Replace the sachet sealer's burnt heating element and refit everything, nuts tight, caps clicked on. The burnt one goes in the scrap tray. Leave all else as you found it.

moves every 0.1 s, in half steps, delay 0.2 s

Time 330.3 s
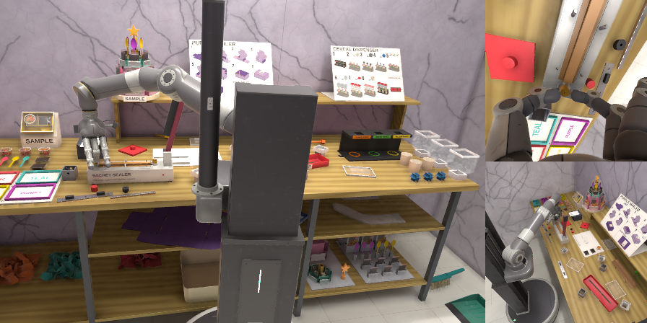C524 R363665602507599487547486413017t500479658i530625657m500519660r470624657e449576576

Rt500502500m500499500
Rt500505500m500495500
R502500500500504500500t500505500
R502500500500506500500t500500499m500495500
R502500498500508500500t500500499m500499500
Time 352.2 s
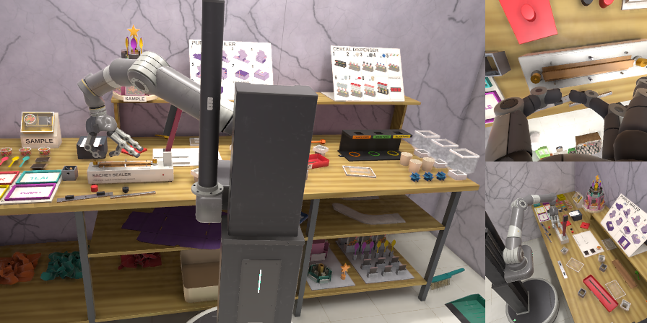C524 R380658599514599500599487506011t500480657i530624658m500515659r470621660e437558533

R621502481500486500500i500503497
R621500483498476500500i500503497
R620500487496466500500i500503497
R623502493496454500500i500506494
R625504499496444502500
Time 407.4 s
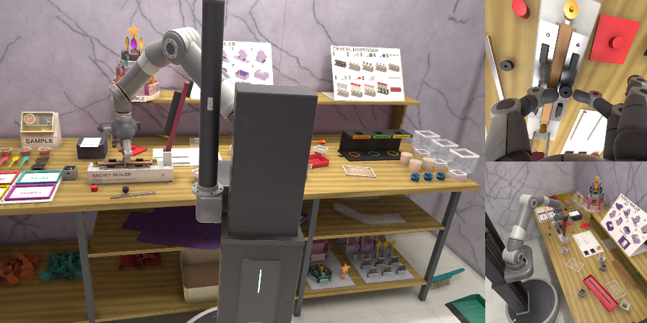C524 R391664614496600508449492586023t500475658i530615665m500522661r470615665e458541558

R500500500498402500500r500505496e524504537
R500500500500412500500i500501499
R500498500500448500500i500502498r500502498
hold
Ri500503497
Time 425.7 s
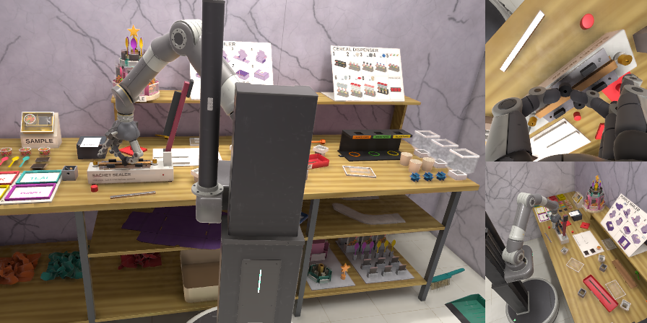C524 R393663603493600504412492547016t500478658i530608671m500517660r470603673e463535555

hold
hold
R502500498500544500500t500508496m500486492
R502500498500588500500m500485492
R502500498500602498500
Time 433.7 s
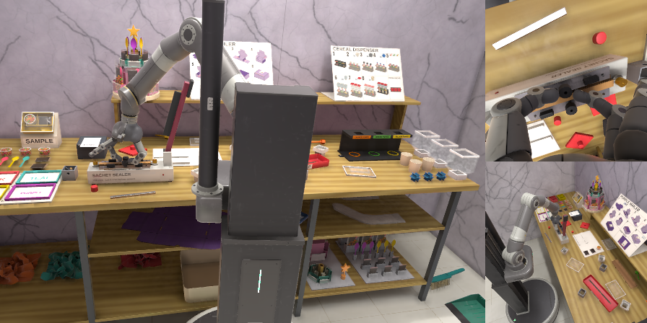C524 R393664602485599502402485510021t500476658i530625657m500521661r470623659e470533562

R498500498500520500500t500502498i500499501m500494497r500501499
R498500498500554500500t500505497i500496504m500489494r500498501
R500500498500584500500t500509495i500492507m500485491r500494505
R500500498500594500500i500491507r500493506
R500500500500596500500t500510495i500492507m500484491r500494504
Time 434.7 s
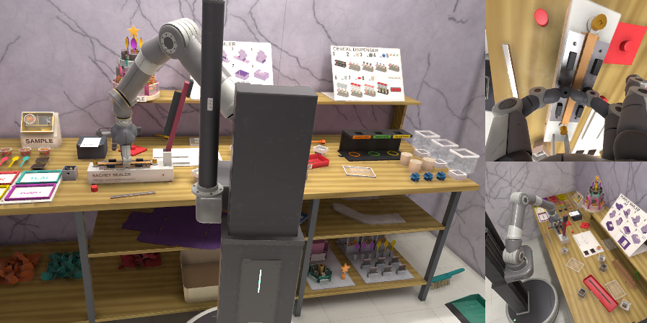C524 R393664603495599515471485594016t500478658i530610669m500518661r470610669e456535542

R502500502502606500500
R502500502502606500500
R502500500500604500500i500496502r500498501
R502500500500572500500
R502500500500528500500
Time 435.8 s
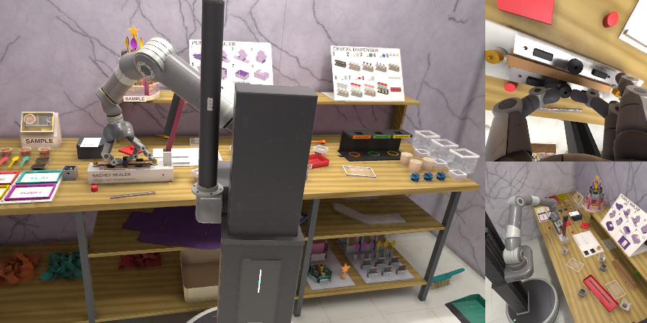C524 R393664602513599507586485549016t500478658i530597676m500517661r470600674e442549532

R502500500500422500500t500496500m500504500r500501500
R502500498500398500500t500496500m500504500
R500498498502392500500
R500498500500392500500t500499500i500506496m500503500r500505497
R500498500500394500500t500501500i500512493m500501499r500514491
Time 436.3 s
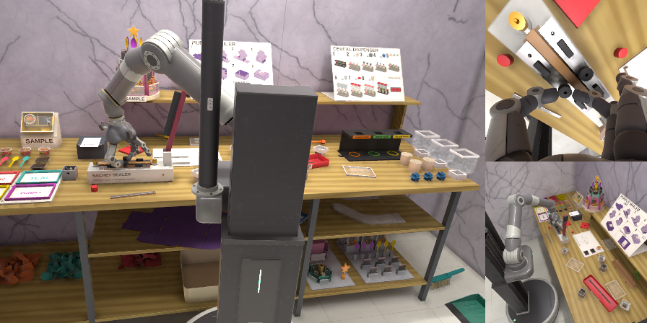C524 R393664603507599514542484590023t500475658i530599675m500521661r470602673e447544534

R500500502500396502500i500514491r500515490
R500500500500396502500i500514490r500514490
R502498500500400500500t500501500i500511491r500510492
R502498500500404500500i500511491r500507494
R500500500498406500500
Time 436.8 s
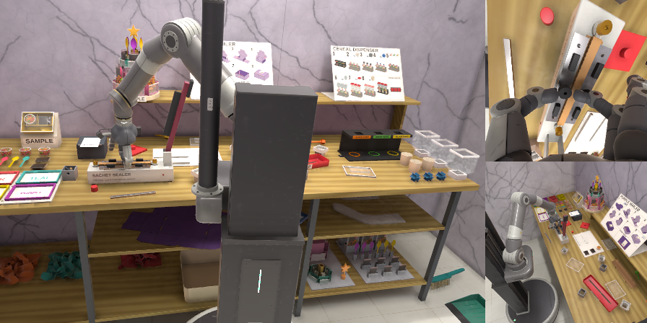C524 R393664602491599513445484582024t500475658i530615665m500522660r470619662e459534545

R502500500498408500500i500505496r500503497
R502500502498416500500
R502500502500448500500r500504497
Rr500504496e501502506
Rr500502498
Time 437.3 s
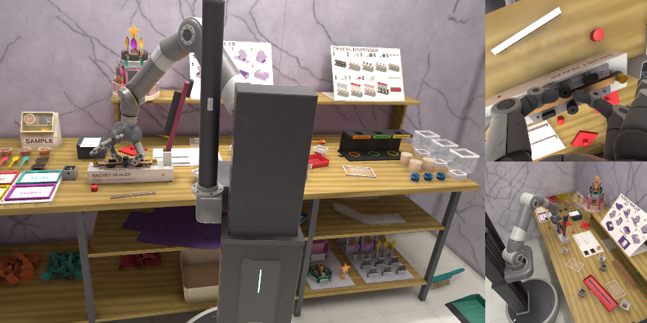C524 R393664602485599502402484513024t500475658i530625657m500522660r470622660e469533561

hold
Rt500504500m500496500
R500500500498502500500t500505500m500495500
R500500500500504500500m500495500
R500500500500506500500t500499500m500495500
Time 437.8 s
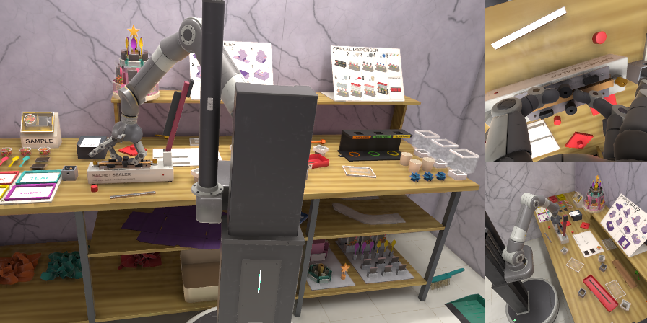C524 R393664602484599502402484510020t500477658i530625657m500521660r470625657e469533561

R498500498500514500500t500499500m500499500
R498500498500546500500t500503498i500498502m500495497r500498502
R500500498500580500500t500506496i500493506m500490494r500493506
R500500498500594500500t500509496i500493506m500486492r500493506
R500498500500596500500i500492506r500492506
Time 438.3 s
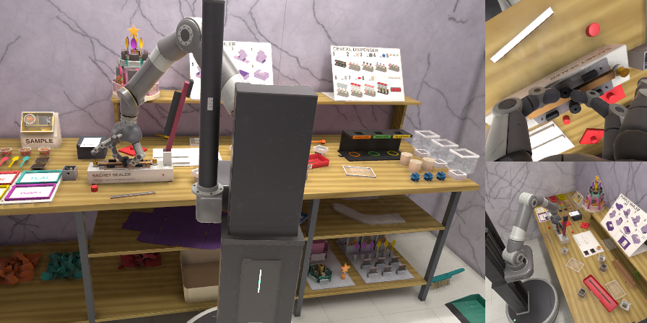C524 R393664602486599505408485536016t500478658i530624658m500517661r470624658e468533559

R500498500500596500500t500510496i500492506m500484492r500492506
R500500500502598500500i500492506r500492506
R500500500502602500500i500492505r500492505e452524440
R500500500500604500500i500492505r500492505
R500500500500604498500t500509495i500492505m500484491r500492505
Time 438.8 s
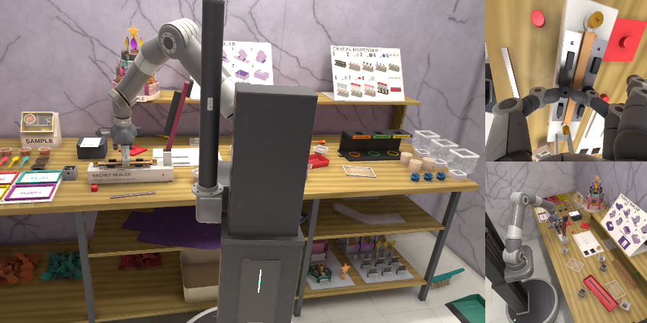C524 R393664603497599515486485598016t500478658i530610668m500517661r470610669e455536540

R500500502500604498500i500492505r500492505
R502500502502604500500
R502500500502604500500
R502500500500580500500
R502500500500536500500
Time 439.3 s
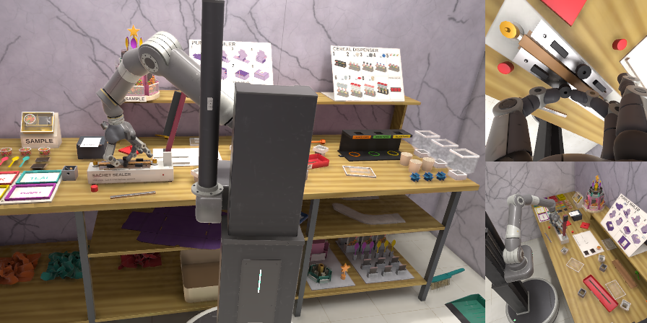C524 R393664602512599510576485563015t500478658i530600675m500517661r470600675e444547532

hold
hold
Rt500507496m500488493
R502500500500494500500t500502499m500496498
R502500500500454500500t500499500m500501500
R502500500500412500500t500498500m500502500
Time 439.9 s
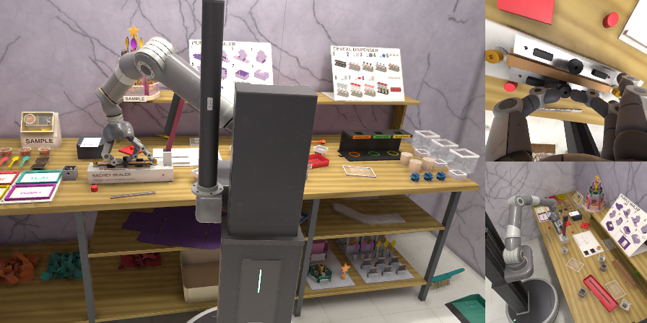C524 R393664602513599508585485550016t500478658i530599675m500517661r470599675e443549532

R502500500500394500500t500496500m500504500
R502500500500392500500t500496500m500505500
R502500500500392500500t500496500
R498498500500392502500t500499500i500508495r500508495
R498498500500394502500t500501500i500514491m500501499r500514491
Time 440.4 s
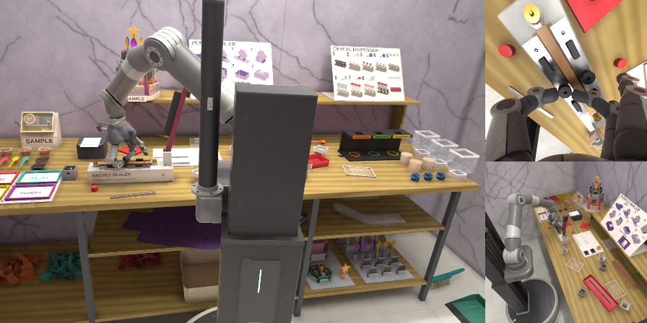C524 R393664603503599515516485597024t500474658i530599675m500521661r470599675e452538538

R500498500500398500500t500502500i500515490m500500499r500519487
R500498500500402500500i500515489r500515489
R502500500498406500500i500512491r500511491e537490550
R502500500498408500500i500508493r500507495
R500500500498408500500i500504496
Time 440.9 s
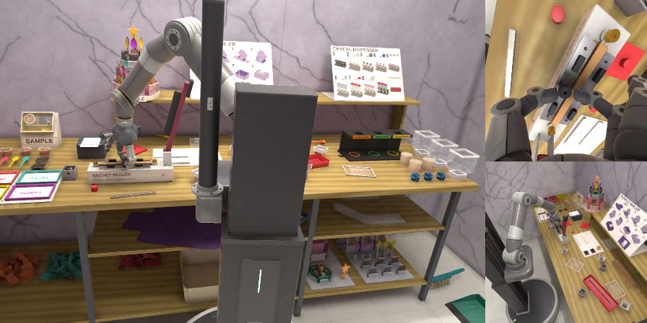C524 R393664602490599512433484572024t500475658i530616664m500522660r470617663e462533549

R500500502500422502500
R500500502500460502500i500503497
R502500500i500503497r500501499
Ri500503497
Ri500503497
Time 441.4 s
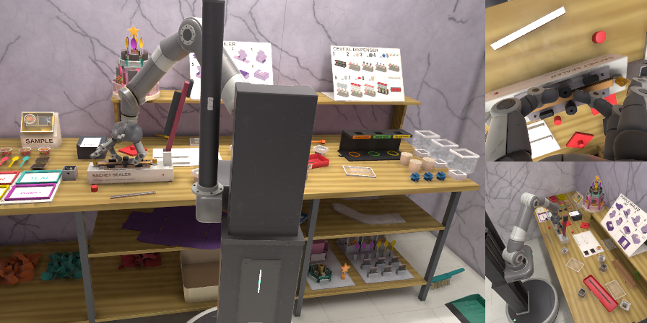C524 R393664602484599502402484510024t500475658i530619662m500522660r470623658e469533561

Rt500505500i500507494m500495500
R500500500500502500500
R500500500500504500500t500505500m500495500
R500500500500508500500t500499500m500495500
R498500498500524500500t500500499m500498499
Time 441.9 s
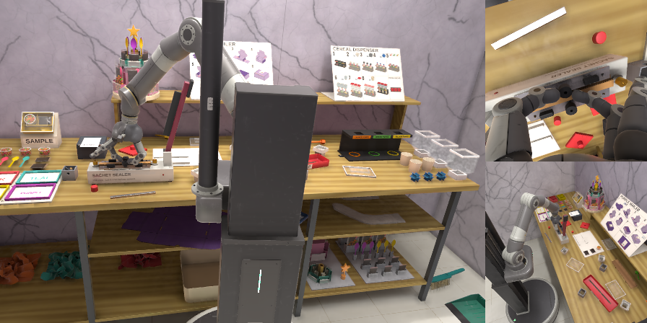C524 R393664602484599502402484510018t500478658i530622659m500519660r470623659e469533561

R498500498500558500500t500503497i500498502m500493496r500499500
R500500498500584500500t500508496i500494505m500488493r500495504
R500500498500594500500t500509495i500490508m500486492r500492506
R500500498500596500500t500510495m500485492r500493505
R500500498500598500500i500492506r500496503
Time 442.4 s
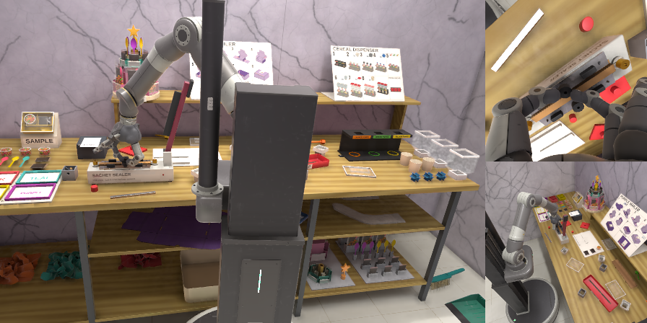C524 R393664603486599508414484549016t500478658i530622659m500517661r470618663e465533554

R500500500500600500500i500492505r500499500
R500500500500602498500i500492505r500501499
R500500500500604498500i500492505r500501499
R500500500502604500500i500492505
R502500502502604500500i500492505m500484491e458542463
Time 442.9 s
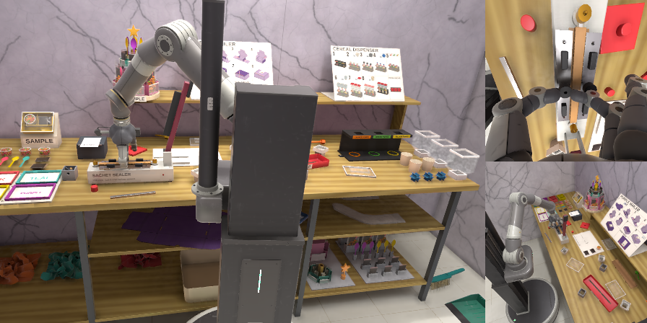C524 R393664603499599515492485599016t500478658i530609669m500518661r470605672e454537540

R502500502500604500500
R502500502500602500500
R502500500500568500500
R502500500502524500500
hold
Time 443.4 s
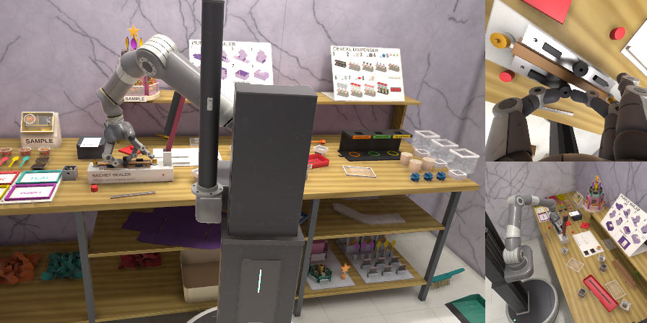C524 R393664602512599509579485559016t500478658i530599675m500517661r470603673e443548532

hold
Rt500506497m500490495r500503498
R502500500500492498500t500501499m500498499r500501500
R502500500500454498500t500499500m500501500
R502500502500412500500t500497500m500503500
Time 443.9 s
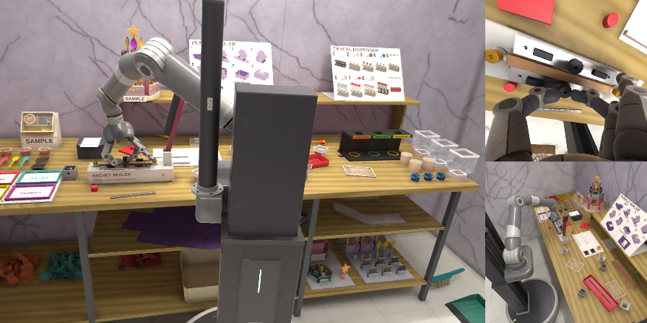C524 R393664602513599508585485550016t500478658i530599675m500517661r470603673e442549531

R502498500500394500500t500496500m500505500r500500501
R502498500500392500500r500498501
R500500500500392500500t500498500i500503498m500503500r500501500
R498500498500392500500t500501500i500512493r500509494
R500498498498394500500i500515490r500514490
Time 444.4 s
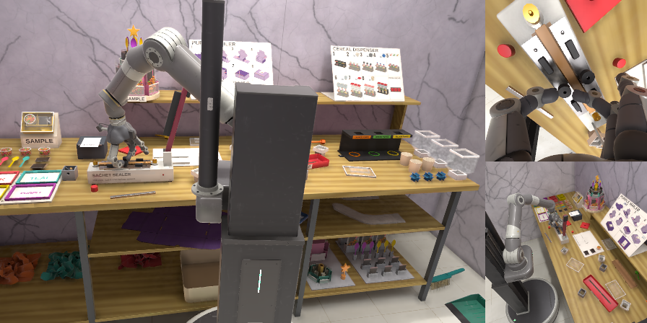C524 R393664603505599515526484595023t500475658i530599675m500521661r470602674e449541535

R500498500498398502500i500515490m500500499
R500498502498402502500i500513490r500513490
R502500500500406500500i500510492r500510492
R500500500500408500500i500507494
R500500500498408500500
